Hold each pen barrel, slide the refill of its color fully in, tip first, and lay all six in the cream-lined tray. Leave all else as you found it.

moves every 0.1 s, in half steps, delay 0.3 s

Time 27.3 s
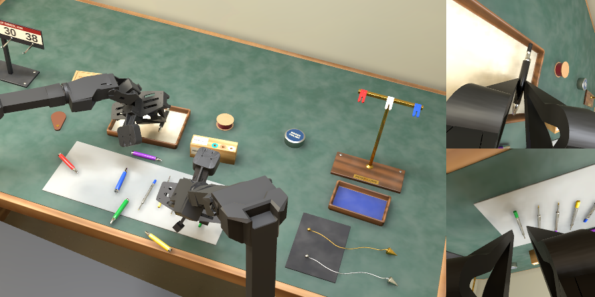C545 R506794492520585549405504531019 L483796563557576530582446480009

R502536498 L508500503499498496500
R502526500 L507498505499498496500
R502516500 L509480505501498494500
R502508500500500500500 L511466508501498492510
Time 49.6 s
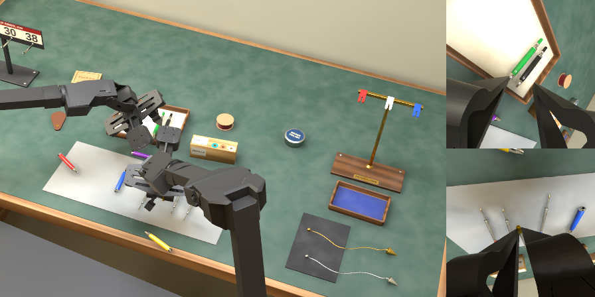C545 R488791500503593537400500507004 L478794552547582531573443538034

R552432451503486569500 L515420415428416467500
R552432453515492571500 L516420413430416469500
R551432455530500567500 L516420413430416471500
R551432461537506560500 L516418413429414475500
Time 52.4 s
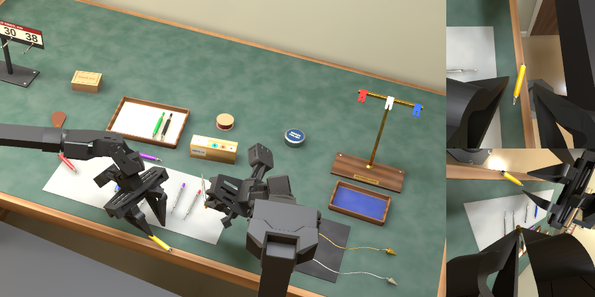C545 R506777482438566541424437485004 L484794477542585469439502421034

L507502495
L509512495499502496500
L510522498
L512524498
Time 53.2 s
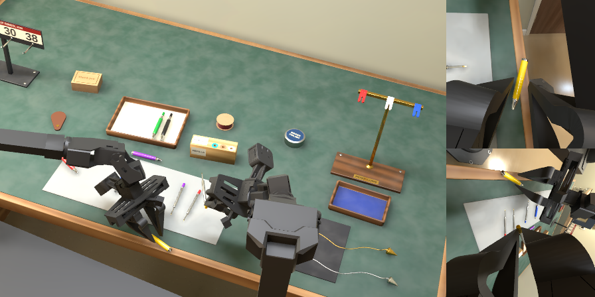C545 R506777482438566541424437485004 L484802476541585469438501421021

L507498505501498496500
L510488504501498494500
L512478504501498494479
hold
L510476502
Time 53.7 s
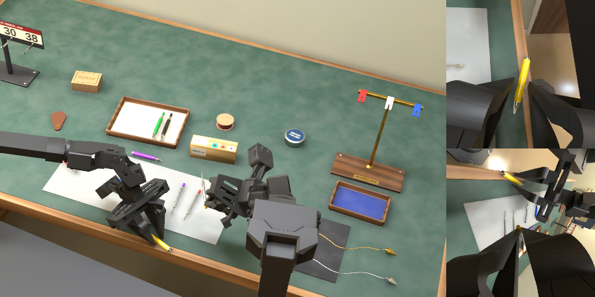C545 R506777482438566541424437485004 L484803476542585469439502421021

L510476502499500494500
hold
hold
L510474504
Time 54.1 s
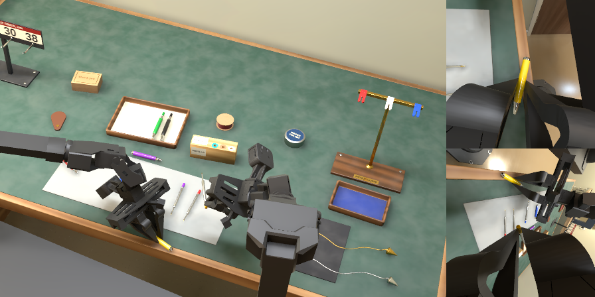C545 R506777482438566541424437485004 L485803477543585469439502421009

L512450504501500492500
L513424506502500490500
L510402512502504488500
L507382521500512484500
L506366552503526470500
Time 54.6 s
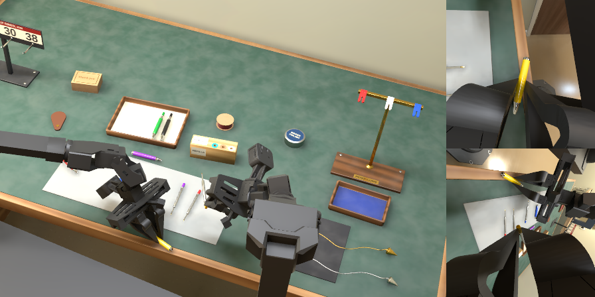C545 R506777482438566541424437486004 L484803477543585469439502421009

R497482504 L502360581504538458500
R484494501504502501500 L493374612510548447500
R463506502500502500500 L488388632514550439500
R429514501 L484394639519548432500
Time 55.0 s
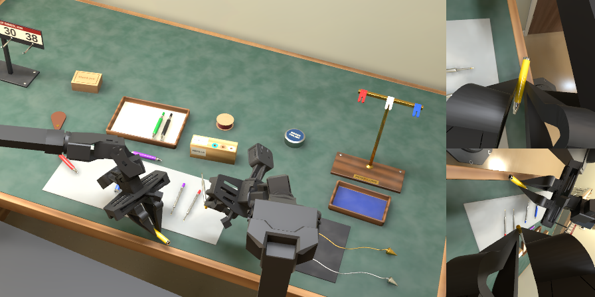C545 R506777482438566542424437485004 L483796481543583464429507430009

R399518500 L484396641522544426500
R376518505500498500500 L482396643528538423500
R369516510502498500500 L479400645535532420500
R385514523502500500500 L482404641541524421500
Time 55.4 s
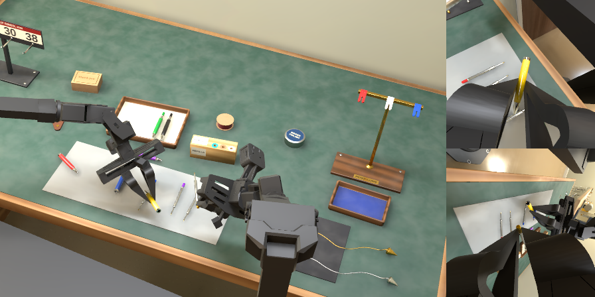C545 R498778483438566542423437486004 L479790501554572456417535456009

R409510538 L484412627542518426500
R440506549 L494438592536510441500
R465502553504500503500 L502466555525506457500
R482496548 L509474518
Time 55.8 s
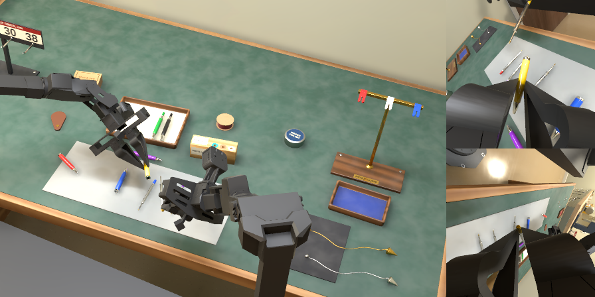C545 R481781484438567542423437486004 L475786521570557457431570482009

R490494539 L515476494
R494490527 L514478488
hold
hold
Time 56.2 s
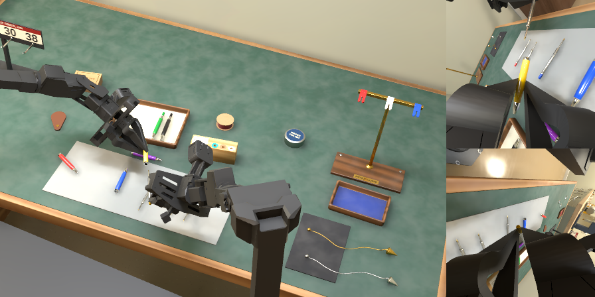C545 R476783490438566542423437486004 L475785527577550460443582492009

hold
R498490510502500500500 L508466489499502494500
R499490508502500498500 L511456481500506490500
L511454479
L511456483500504490500
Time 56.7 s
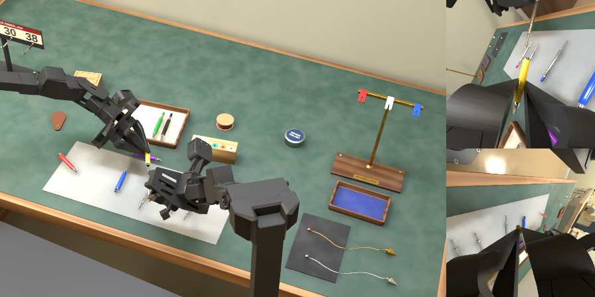C545 R476783491438566542423437486004 L476785526577549460443582492009

R496488510 L509458491
hold
hold
L509460497
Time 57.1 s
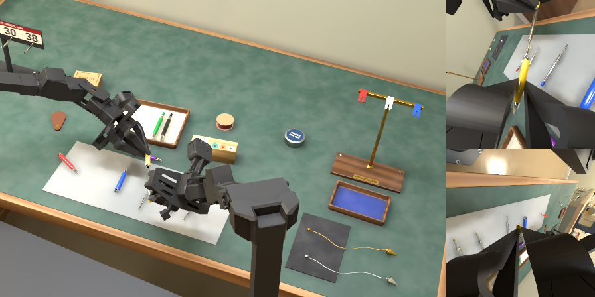C545 R477784491439567541423438486004 L476784524577548458444583491009

R496488510502502500500 L510460500501500492500
hold
hold
R498486512504502503500 L511460496
R500484514504504503500 L514460490
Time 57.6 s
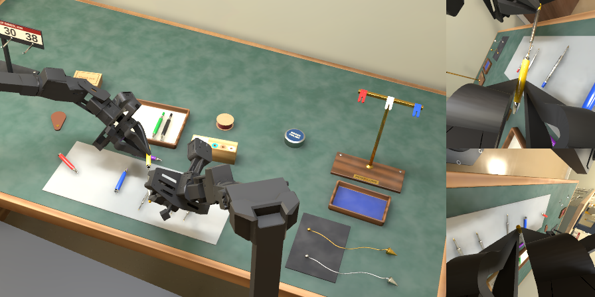C545 R477784491439568541423438487004 L476784523577547458445583491009

R501486516 L515460482
R501486516504504503500 L516462476501502494500
R501486516503506505500 L516462474
R501488516 L516462474499504494500
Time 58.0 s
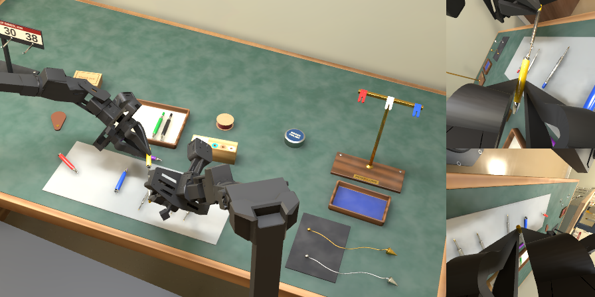C545 R477784491439568541423438488004 L477784522577547458445583491009

R504488515 L514462474
R504490513504504501500 L512462476501506492500
R504490513 L509464479
hold
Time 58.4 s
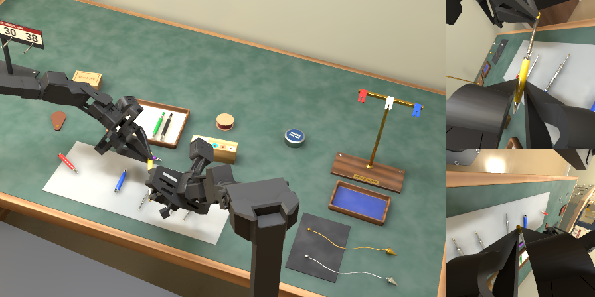C545 R477783492439567543423436489004 L478784519577547456444583491009

hold
R500488512502504502500 L506468489501502494500
R498486512501504504500 L505472495503502494500
R494486511 L503472492
R493486509503502505500 L503472492503504496500
R494486511 L503474492
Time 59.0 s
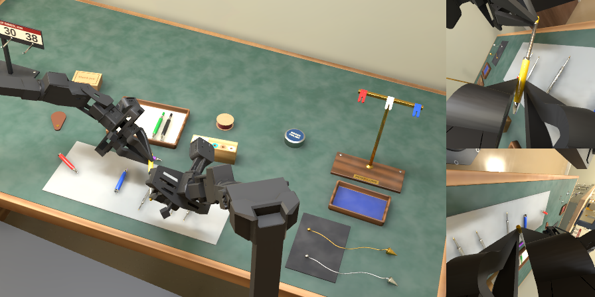C545 R477783492439567543423436490004 L478784518577547456444583492009

R500486512 L503472492502502498500
hold
L505470493
R502488510504500501500 L508466489501502492500
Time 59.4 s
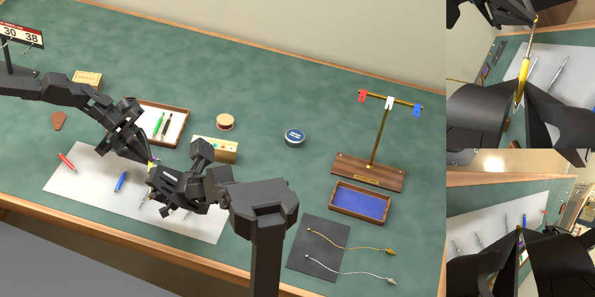C545 R477783492439566543424435491004 L478784518576548456444582492009

R502490510504500499500 L511462483502504490500
R502490510
hold
hold
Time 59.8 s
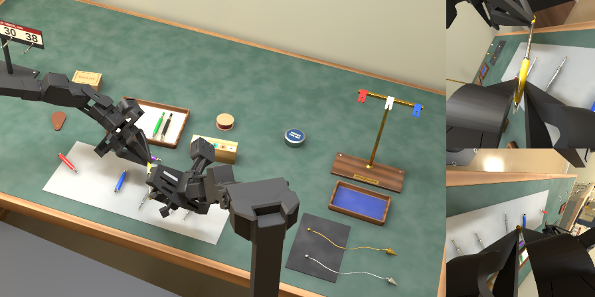C545 R477783492439566543424435491004 L478784517575548455443582493009

hold
R502486512504502503500 L509466491499500494500
R502486514504504503500 L512464486497498495500
R503484517503506505500 L514464474497500495500
R505484519501508504500 L516464464497502493500
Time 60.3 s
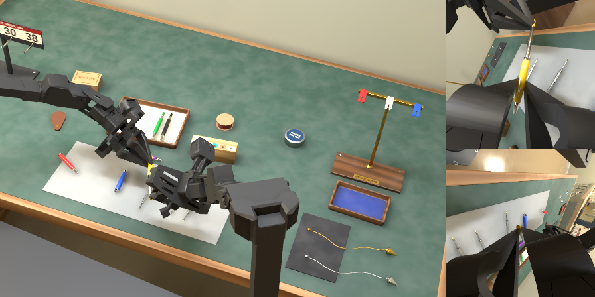C545 R477783492439566543424436490004 L478784516575547455444583493009

R507486519501510504500 L519464456499504494500
R507488519 L518464452499506494500
R505488517502508502500 L517466456
L514466464501504492500
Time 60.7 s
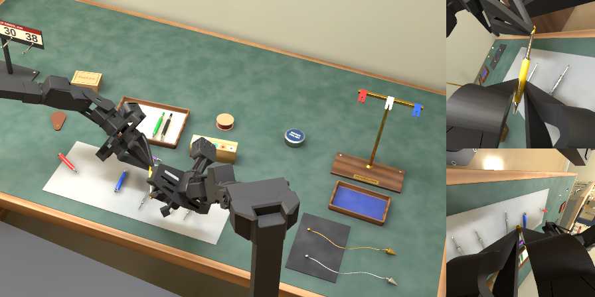C545 R477783493439566544425435493004 L479784512575547453444582492009

R504488515502506502500 L513464468501504492500
R504488515504506503500 L510464473
L509466481
hold
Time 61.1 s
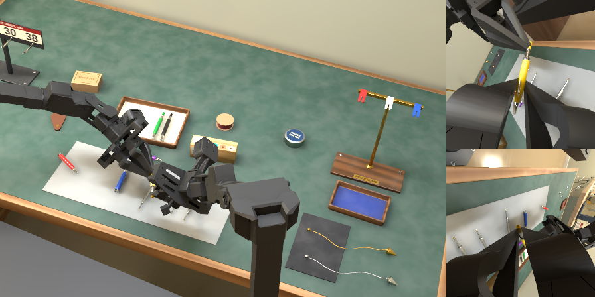C545 R478783494440566545425434496004 L481784506574546451443582492009

hold
hold
R502488510502504502513
hold
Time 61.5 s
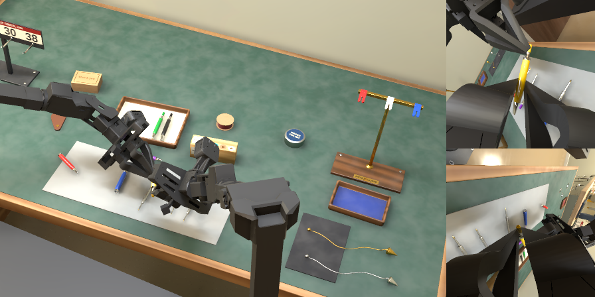C545 R478783494440565546425434496004 L481783507574546452444582492009

R502490510502502500500
hold
R500488510 L505466497
hold
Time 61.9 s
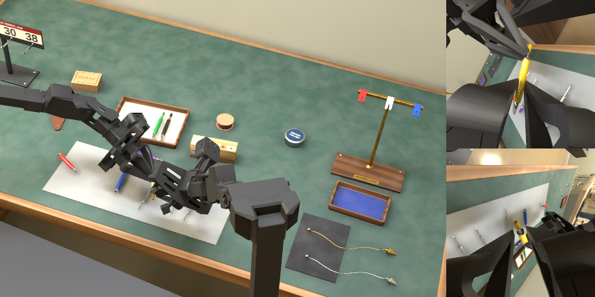C545 R478783494440565546425434497017 L481783504574546451444582493009

R503480507
R509468497506500501500
R517456493510492498500 L504452499501502492500
R530442492516482490500 L502428500504506490500
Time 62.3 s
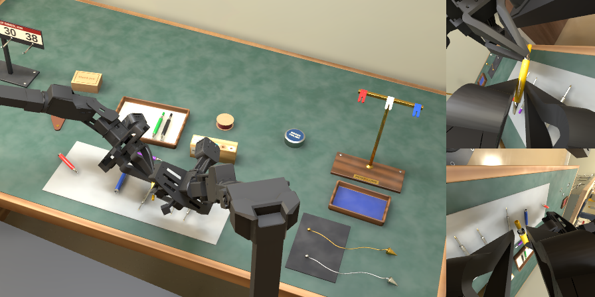C545 R478783494440566546425434497017 L481783504574546451444582493009

R535446499522464477500 L492426501503512496500
R539470508524444461500 L477442505503522507500
R537486524528424450516 L457454505503532517500
R534494532531410446500 L439462505506544527500
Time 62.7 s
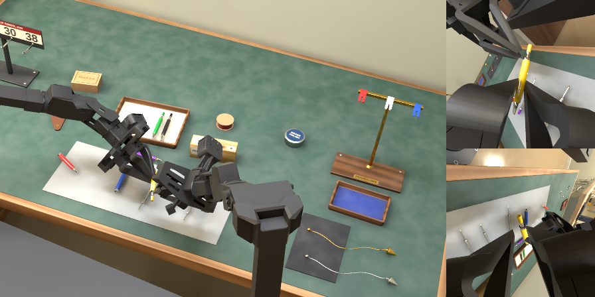C545 R482781492440568543422438489017 L480784503572547449442581494009

R533508534529402446500 L425472502507552533500
R535510536528398448500 L416484505510556538500
R535510536525394453500 L414492507512558540500
R535508538523392459500 L414494507516558539500
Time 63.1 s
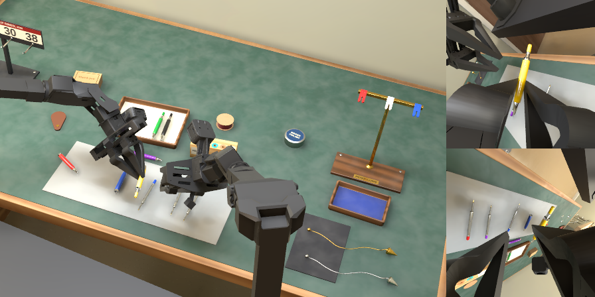C545 R487781495445579527423465446033 L471780503552557437431572508009

R533506537520390465500 L414492507518560539500
R532506539517388470500 L413492511523560536500
R532506539514388476500 L411492510525560536500
R532508539511386481500 L413490513527560533500
